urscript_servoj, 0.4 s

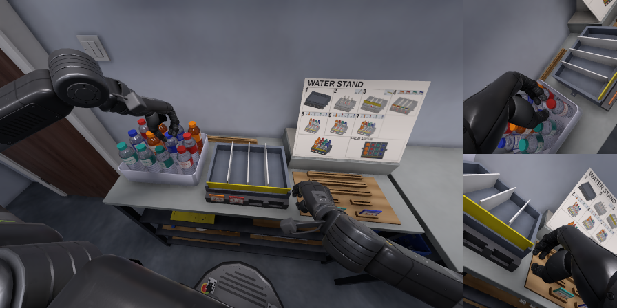R joints 45 45 -69 142 7 -85 67, 379 -93 111, 28 7 -96, 93 24 29, 13, tips 15 33 124, 24 61 126, 6 61 126, -10 41 65, -22 39 59. L joints 111 88 -86 131 86 -75 33, 370 323 281, 0 0 -100, -98 20 0, 15, tips 15 -32 125, 24 -62 125, 7 -62 126, -10 -40 66, -21 -39 59. Torso joints 277. Base. Head 19 45. Camera 93 27 586, 63 23 -74, 32 -95 -2
servoj([0.7854, 0.7774, -1.2026, 2.4763, 0.1164, -1.4899, 1.1693]) # right
rq_move(219) # right
set_thumb([0.015, 0.033, 0.124]) # right
set_index([0.024, 0.061, 0.126]) # right
set_middle([0.006, 0.061, 0.126]) # right
set_ring([-0.010, 0.041, 0.065]) # right
set_little([-0.022, 0.039, 0.059]) # right
servoj([1.9392, 1.5383, -1.4948, 2.2873, 1.4961, -1.3098, 0.5790]) # left
rq_move(215) # left
set_thumb([0.015, -0.032, 0.125]) # left
set_index([0.024, -0.062, 0.125]) # left
set_middle([0.007, -0.062, 0.126]) # left
set_ring([-0.010, -0.040, 0.066]) # left
set_little([-0.021, -0.039, 0.059]) # left
set_torso([0.277])
set_base([0.000, 0.000, 0.0000])
set_head([0.3261, 0.7831])

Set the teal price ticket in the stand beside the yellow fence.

servoj([0.8126, 1.0964, -1.0879, 2.3697, 0.4703, -1.1888, 1.0668]) # right
rq_move(215) # right
set_thumb([0.015, 0.032, 0.125]) # right
set_index([0.024, 0.062, 0.126]) # right
servoj([1.9390, 1.5388, -1.4951, 2.2871, 1.4956, -1.3095, 0.5780]) # left
rq_move(216) # left
set_middle([0.006, -0.062, 0.126]) # left
set_little([-0.022, -0.039, 0.059]) # left
set_base([0.000, 0.000, 0.0002])
